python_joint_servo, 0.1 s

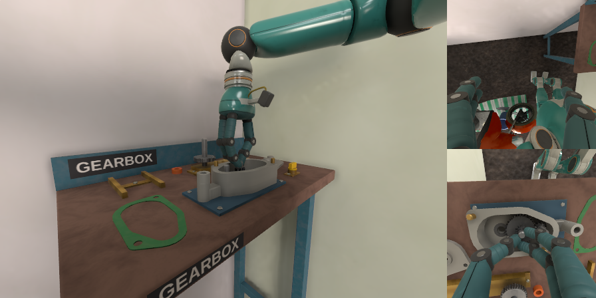R joints 114 89 -85 112 107 -82 -53, 460 -288 63, -9 7 -99, -15 98 8, 0, tips 0 -10 145, 12 12 148, -12 0 143. L joints 37 139 17 99 -38 102 -61, 366 328 345, 0 0 -100, 0 -100 0, 126, tips 0 75 145, 12 -74 147, -12 -74 147. Torso joints 368. Base. Head -34 10. Camera 170 -53 148, 81 -56 -17, -57 -82 0
right.servo_j([1.989, 1.548, -1.487, 1.948, 1.866, -1.428, -0.920])
right.gripper.move(0.000)
right.move_thumb(0.000, -0.010, 0.145)
right.move_index(0.012, 0.012, 0.148)
right.move_middle(-0.012, 0.000, 0.143)
left.servo_j([0.654, 2.426, 0.290, 1.732, -0.668, 1.780, -1.059])
left.gripper.move(0.126)
left.move_thumb(0.000, 0.075, 0.145)
left.move_index(0.012, -0.074, 0.147)
left.move_middle(-0.012, -0.074, 0.147)
torso.move(0.368)
base.move(0.000, 0.000, 0.000)
head.move(-0.601, 0.166)

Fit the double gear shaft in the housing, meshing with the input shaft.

right.servo_j([1.988, 1.545, -1.487, 1.949, 1.865, -1.426, -0.916])
right.move_middle(-0.012, 0.001, 0.144)
left.servo_j([0.653, 2.426, 0.290, 1.731, -0.667, 1.780, -1.060])
